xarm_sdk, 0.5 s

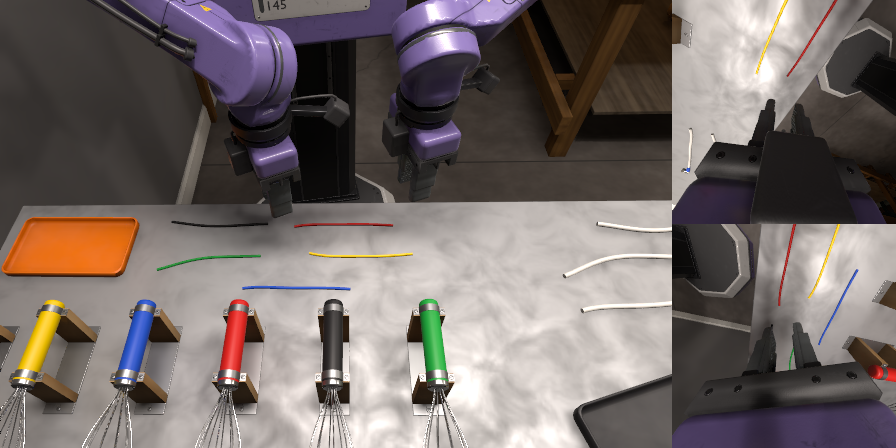R 484 -95 86, 0 0 -100, 97 26 0, 26. L 493 93 92, 0 0 -100, -98 -19 0, 26. Camera 903 -62 579, -59 6 -80, 15 99 -3
right.set_servo_cartesian([483.7, -94.9, 85.8, -179.9, 0.1, 105.2])
right.set_gripper_position(240)
left.set_servo_cartesian([492.8, 92.9, 91.6, 179.9, 0.3, -78.9])
left.set_gripper_position(235)

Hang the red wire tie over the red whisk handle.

right.set_servo_cartesian([470.4, -81.5, 44.7, -180.1, 0.2, 85.1])
left.set_servo_cartesian([493.7, 72.4, 44.6, 179.9, 0.1, -100.1])
